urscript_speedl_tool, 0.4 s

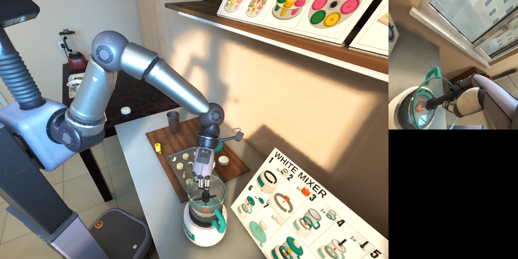R 31 477 343, 0 100 0, -29 0 -96, 6, tips 12 28 104, 19 50 106, 5 43 105, -8 36 47. Base. Camera 726, 0 62 78, 100 1 0

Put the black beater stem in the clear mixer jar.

speedl(in_tool([0.006, -0.002, 0.010, 0.00, 0.00, 0.00]), a=5)
rq_move(255)
set_thumb([0.000, 0.000, 0.000])
set_index([0.000, 0.000, 0.000])
set_middle([0.000, 0.000, 0.000])
set_ring([0.000, 0.000, 0.000])
set_base([0.000, 0.000, 0.000])
